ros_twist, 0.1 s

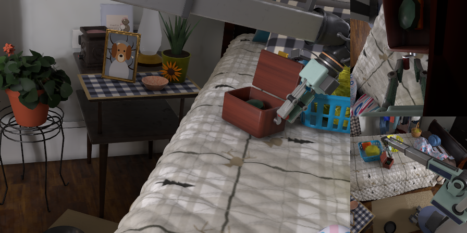R 913 -78 757, -55 3 -83, 80 32 -51, 24. Base. Camera 337 -1024 1208, 27 87 -41, 96 -27 8

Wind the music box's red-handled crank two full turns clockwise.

twist: {linear: {x: 0.031, y: 0.013, z: 0.009}, angular: {x: 0.02, y: -0.14, z: 0.00}}
gripper: {position: 0.024}
cmd_vel: {linear: {x: 0.000, y: 0.000}, angular: {z: 0.00}}
